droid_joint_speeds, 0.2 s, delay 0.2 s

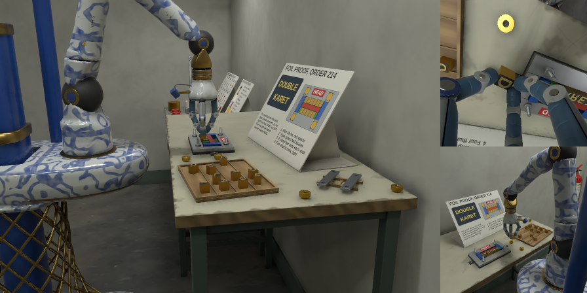R joints 24 9 26 125 -6 48 -76, 404 -1 91, 0 -1 -100, 15 99 -1, 16, tips 0 -30 147, 7 5 147, -8 5 147. Torso joints 507. Base. Camera 291 -1189 359, 13 96 -26, 99 -14 -2

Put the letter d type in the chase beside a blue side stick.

[0.07, 0.16, 0.38, -0.16, -0.25, 0.09, -1.38, 1.00, 0.000, 0.009, 0.001, 0.000, 0.000, 0.000, 0.000, 0.000, 0.000, -0.011, 0.000, 0.000, 0.00]
